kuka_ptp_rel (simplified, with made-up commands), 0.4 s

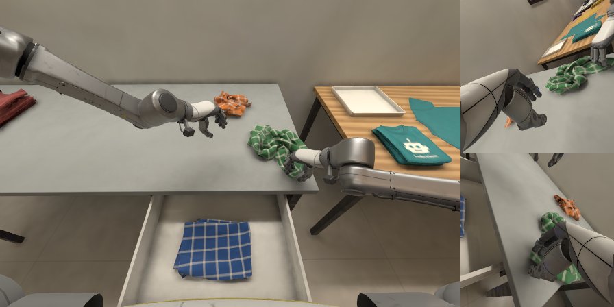R joints 35 77 -62 135 40 -43 39, 502 -245 819, 1 1 -100, 76 65 1, 32, tips 15 26 134, 25 75 135, 7 75 135, -11 76 131. L joints 108 56 -131 115 -23 -20 137, 612 49 948, 21 -21 -96, -68 67 -30, 40, tips 14 -23 134, 25 -79 136, 6 -79 135, -11 -79 131. Torso joints 668. Base. Head 0 49. Camera 133 -1 1364, 66 0 -75, 0 -100 0

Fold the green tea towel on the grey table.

R: PTP_REL {A1 -0.38, A2 -0.25, A3 -0.09, A4 -0.37, A5 -0.40, A6 0.25, A7 -0.11}
R: GRIP(32.0)
